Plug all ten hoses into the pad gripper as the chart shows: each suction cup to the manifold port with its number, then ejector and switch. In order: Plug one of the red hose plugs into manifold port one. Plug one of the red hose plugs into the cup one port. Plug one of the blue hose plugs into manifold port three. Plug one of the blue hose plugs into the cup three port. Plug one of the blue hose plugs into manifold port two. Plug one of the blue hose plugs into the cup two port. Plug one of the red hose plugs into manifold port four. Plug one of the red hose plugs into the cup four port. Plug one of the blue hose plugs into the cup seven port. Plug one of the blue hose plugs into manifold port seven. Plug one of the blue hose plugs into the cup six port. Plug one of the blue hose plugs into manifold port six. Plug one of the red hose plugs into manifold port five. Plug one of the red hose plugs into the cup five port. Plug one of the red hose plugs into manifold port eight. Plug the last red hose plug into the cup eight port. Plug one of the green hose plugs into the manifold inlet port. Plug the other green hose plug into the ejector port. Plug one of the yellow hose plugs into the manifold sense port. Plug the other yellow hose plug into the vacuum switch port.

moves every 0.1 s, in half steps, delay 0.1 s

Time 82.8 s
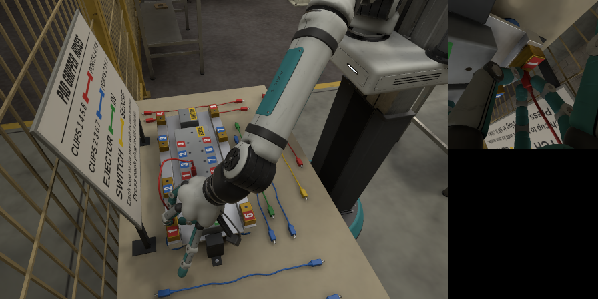C547 R474639327441581508420441509017t500487646i610464631m513513648r487513648l389464631e560532393

Rt500492501m501505499r499505499l499500499
Rm501505499r500505499
Rt500498500m500504500r500504499l497499497
hold
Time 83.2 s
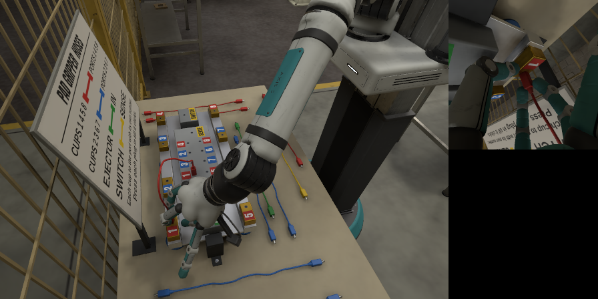C547 R474640327442581508420441509028t500478647i612463630m514517646r486517647l389464631e560533393

Rm500500501r500502500
Rm500499500r500501500
Rt500499500m501500500
R500496503t500497500m501502500r499501501
R500492503m501502500r499501500
R502484501
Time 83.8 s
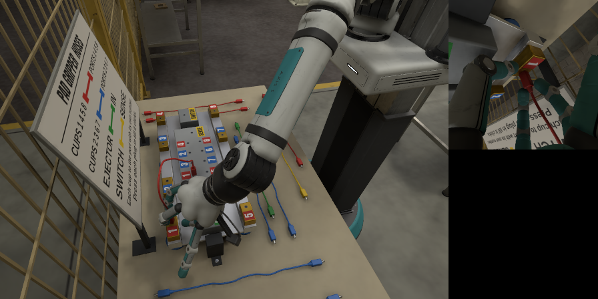C547 R473639327442581508420441509033t500475647i612463629m515520647r486520647l388464630e560532393

R503476503
R507462503
R512448502
R517438501
